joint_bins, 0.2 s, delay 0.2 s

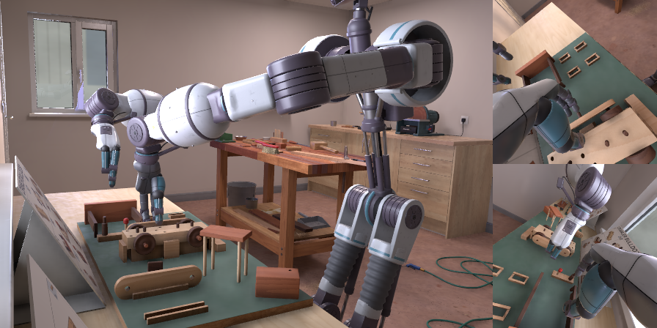R joints 69 43 -51 75 96 -78 -59, 761 -261 179, -1 2 -100, 17 98 2, 41, tips 22 16 153, 22 100 155, 9 54 93. L joints 94 16 -103 79 91 -64 -29, 683 -64 92, 1 42 -91, 2 91 42, 50, tips 22 -23 153, 34 -93 155, 9 -93 154. Torso joints 546. Base. Camera 1010 1079 437, -46 -87 -15, -89 46 3

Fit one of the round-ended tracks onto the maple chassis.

128 128 128 128 128 128 128 88 128 128 128 128 128 128 128 128 128 128 130 128 130 128 128 128 106 128 128 128 128 128 128 128 128 128 128 128 128 128
